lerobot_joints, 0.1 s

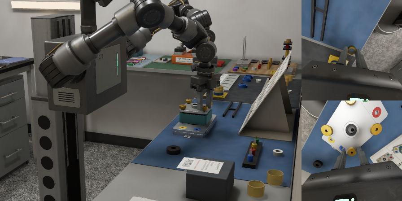R joints 128 -10 -129 86 -46 41 -140, 525 17 103, 0 0 -100, 52 85 0, 35. L joints 136 54 -128 122 -78 22 -107, 426 391 106, 0 0 -100, -98 -20 0, 25. Torso joints 577. Base. Camera 908 -1486 566, -36 89 -28, 93 37 0
{"right_j1.pos": 128.3, "right_j2.pos": -9.6, "right_j3.pos": -129.2, "right_j4.pos": 85.8, "right_j5.pos": -45.7, "right_j6.pos": 40.8, "right_j7.pos": -140.0, "right_grip.pos": 31, "left_j1.pos": 135.9, "left_j2.pos": 54.4, "left_j3.pos": -127.8, "left_j4.pos": 122.0, "left_j5.pos": -78.2, "left_j6.pos": 21.9, "left_j7.pos": -107.0, "left_grip.pos": 22, "t1.pos": 576.6, "forward.pos": 0.0, "left.pos": 0.0, "turn_left.pos": 0.0}

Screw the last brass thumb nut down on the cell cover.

{"right_j1.pos": 128.4, "right_j2.pos": -9.6, "right_j3.pos": -129.8, "right_j4.pos": 85.9, "right_j5.pos": -44.5, "right_j6.pos": 41.1, "right_j7.pos": -143.6, "right_grip.pos": 20, "left_j1.pos": 135.8, "left_j2.pos": 54.3, "left_j3.pos": -127.7, "left_j4.pos": 122.0, "left_j5.pos": -78.2, "left_j6.pos": 21.9, "left_j7.pos": -107.0, "left_grip.pos": 19, "t1.pos": 576.6, "forward.pos": 0.0, "left.pos": 0.0, "turn_left.pos": 0.0}
